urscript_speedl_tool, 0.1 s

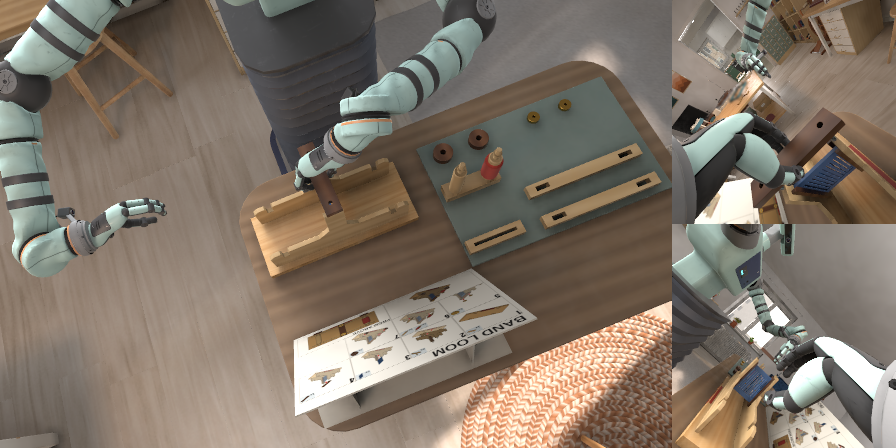R -434 865 307, 66 70 26, 66 -71 25, 30, tips 12 18 104, 18 61 105, 3 61 105. L -121 861 365, -1 100 0, 93 0 36, 28, tips 13 -19 104, 17 -59 105, 3 -59 105. Base. Camera 1117, -10 95 30, 99 10 0

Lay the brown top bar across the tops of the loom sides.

speedl(in_tool([0.000, 0.000, 0.000, 0.00, 0.00, 0.00]), a=5) # right
rq_move(159) # right
set_thumb([0.000, 0.000, 0.000]) # right
set_index([0.000, 0.000, 0.000]) # right
set_middle([0.000, 0.000, 0.000]) # right
speedl(in_tool([0.000, -0.002, 0.017, -0.01, 0.01, 0.09]), a=5) # left
rq_move(214) # left
set_thumb([0.000, 0.000, 0.000]) # left
set_index([0.000, 0.000, 0.000]) # left
set_middle([0.000, 0.000, 0.000]) # left
set_base([0.000, 0.000, 0.00])
